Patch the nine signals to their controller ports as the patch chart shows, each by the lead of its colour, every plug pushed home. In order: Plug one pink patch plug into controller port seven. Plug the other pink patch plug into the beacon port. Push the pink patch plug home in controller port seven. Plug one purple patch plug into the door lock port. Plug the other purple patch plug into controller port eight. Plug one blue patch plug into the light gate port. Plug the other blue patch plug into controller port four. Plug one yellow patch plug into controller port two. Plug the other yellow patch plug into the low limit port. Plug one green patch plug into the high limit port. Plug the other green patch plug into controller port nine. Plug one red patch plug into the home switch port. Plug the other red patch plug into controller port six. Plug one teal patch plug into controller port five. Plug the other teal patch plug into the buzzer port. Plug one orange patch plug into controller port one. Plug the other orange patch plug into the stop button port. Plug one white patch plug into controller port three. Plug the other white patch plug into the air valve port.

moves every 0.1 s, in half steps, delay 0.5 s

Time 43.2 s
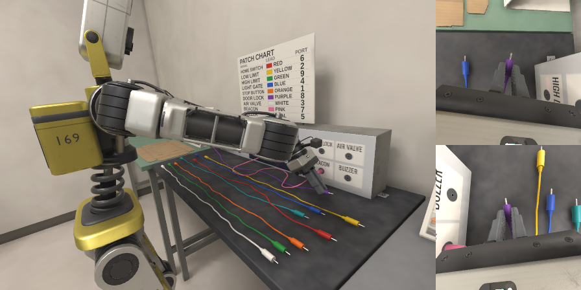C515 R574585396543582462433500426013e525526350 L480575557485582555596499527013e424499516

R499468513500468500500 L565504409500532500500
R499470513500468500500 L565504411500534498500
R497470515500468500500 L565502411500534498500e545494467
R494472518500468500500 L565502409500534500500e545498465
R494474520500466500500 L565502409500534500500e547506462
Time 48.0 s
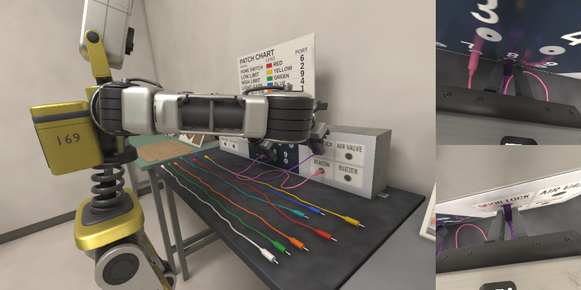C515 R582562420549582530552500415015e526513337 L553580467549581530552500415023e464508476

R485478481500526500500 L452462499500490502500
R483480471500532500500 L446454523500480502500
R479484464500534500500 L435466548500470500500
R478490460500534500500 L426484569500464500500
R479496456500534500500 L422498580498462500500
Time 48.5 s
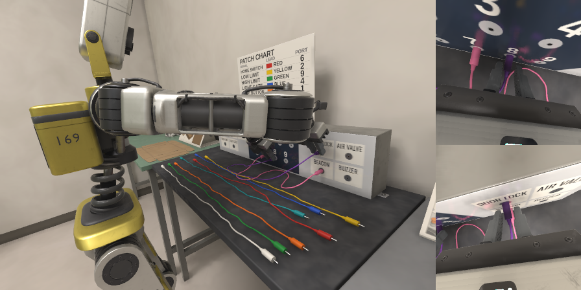C515 R581561419550582527548500412023e526513337 L550579465549581530552500415023e464507477

R479500456500534500500 L422502580498462500500
R479504454500534500500 L422502578500462502500
R479508454500534500500 L422502578500464502500
R479510454498534500500 L422504578500464500500
R479510456498534500500 L422504576500462500500
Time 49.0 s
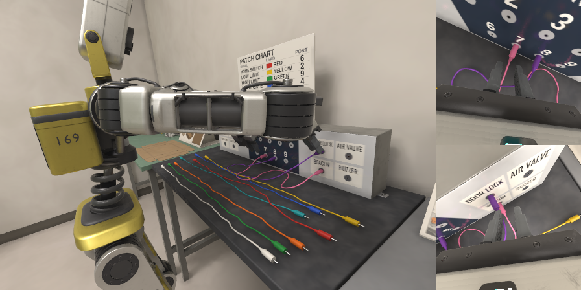C515 R576556411556582513523500403023e526511334 L536571474542581540568500427023e457497489

R479512456500534500500 L422506576500462502500
R481514455500534502500 L422506576500464502500e453494534
R482518457500534502500 L421504574500464500500e450494532
R480522460500534500500 L421502574500462500500e448496531
R481528463498534500500 L421504574500462502500e447502529
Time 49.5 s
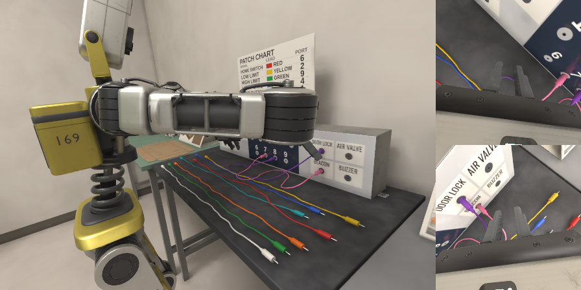C515 R570558398557582493488500401023e525512331 L513572497525582552590499457023e446494502

R484532467498534500500 L423506574500464502500e448500525
R488538474500532500500 L421506574500464500500e448504523
R489542480500532500500 L423506572500464500500e440520525
R490544486500534500500 L423508572500462500500e440524523
R494546491500534500500 L423514572500462502500e446518517
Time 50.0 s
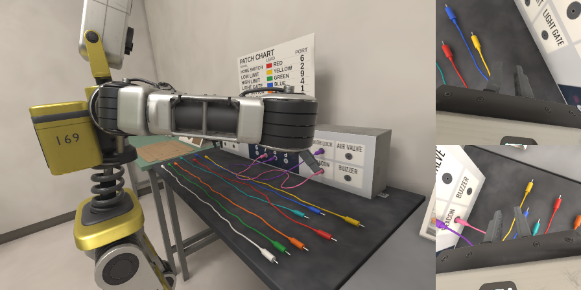C515 R564563386552582476458501409023e524514328 L491573517506582557600499491023e432493511

R494542493500534500500 L429520566500464500500
R495540495500534500500 L437528556500464500500
R498530499500530500500 L454530540500468500500
R498522499500522500500 L473528523500474502500
R498510499500512500500 L488516509500486502500
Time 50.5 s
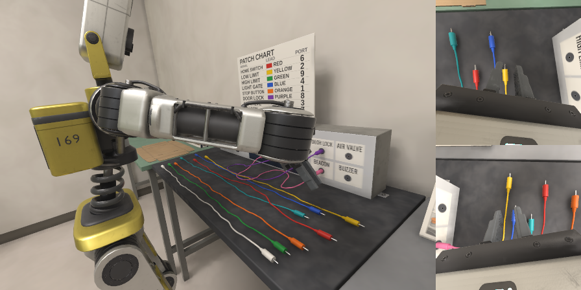C515 R561573380542582461432500427023e524519331 L470575537486582555597500525023e416497518

hold
R500500500 L500500500
R500500500500500500500
R502502500 L502504500
R500516500 L500516500
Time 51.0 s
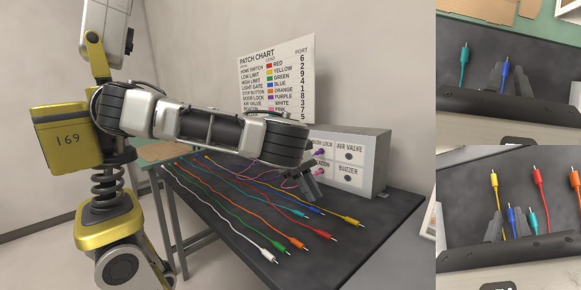C515 R560582379530582451415500447023e524524337 L458582549470582549586501552023e411501520

R500530502500502500500 L500528500
R500534502 L500534500
R500532500 L500532500
R498524500 L500524500
R500516500 L500518500
R500508500
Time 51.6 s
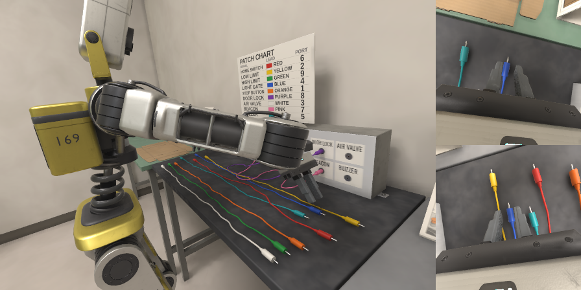C515 R560583379530582451415500448023e524525338 L458583549470582549586500552023e412502520

R500504500
hold
R500500500500500500477 L500500500500500500477
hold
hold
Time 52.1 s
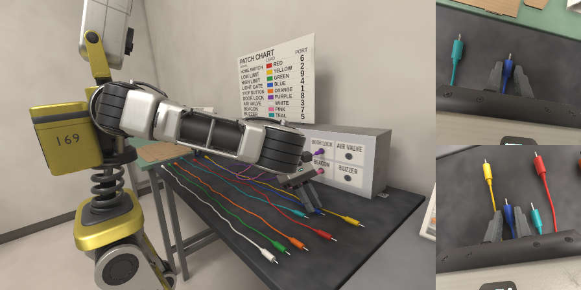C515 R560590380529582450414500449023e523528340 L458591549470582549586501552023e414506519

hold
hold
hold
hold
hold
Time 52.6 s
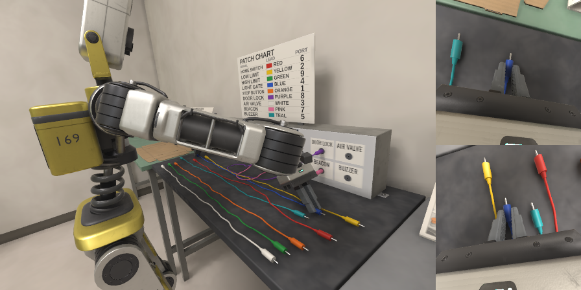C515 R560591380529582450414500449012e523528340 L458591549470582549586500552012e414506519

hold
L498502499
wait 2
L500502500500500500500
R500496500500498500500 L500500500500502500500
R502482501500490500500 L503492497500510500500
R502462501500478500500 L511484495500520500500
R502442501500470500500 L521476493500530498500e481496505
R503428503500466500500 L531472491500536500500e481494505
R502422510500464500500 L536474487500536500500
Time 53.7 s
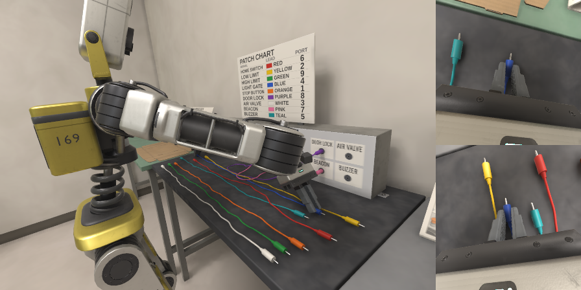C515 R560591379529582451414500449012e523528340 L457591548470582549586500552012e414506519

R500420516500464500500 L542476486500536500500
R496426534500464502500 L544480487500536500500
R491438556500464500500 L546482487500536500500
R487460573498464500500 L548486486500536500500
R483480584498462500500 L548486486500536498500
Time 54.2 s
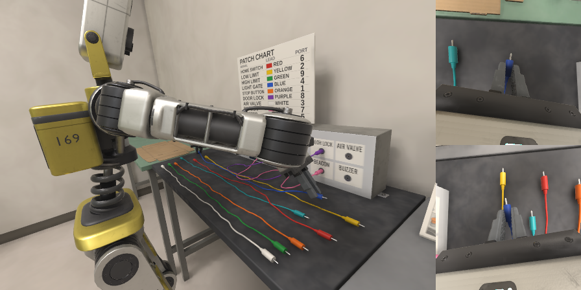C515 R561577380541582459429500430012e524522334 L462586547483582555596500529012e410504520

R480494589500462500500 L548488486500538498500
R478498589502464500500 L548488485500538500500
R480498589502464500500 L548490485500536500500
R480498587500462500500 L550490484500536500500
R480500587500462500500 L550490486500536500500
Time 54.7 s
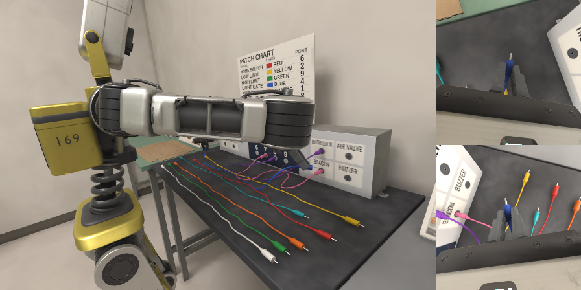C515 R559561394552582475457499410012e525515334 L475581543502582557600500496012e411502520

R478500589500464500500 L548490485500536500500
R478498589502464500500 L548494485500536500500
R478498589502462500500 L550496484500536498500
R480500589500462502500 L549500482500536498500
R484500588500464502500 L547504483500536500500
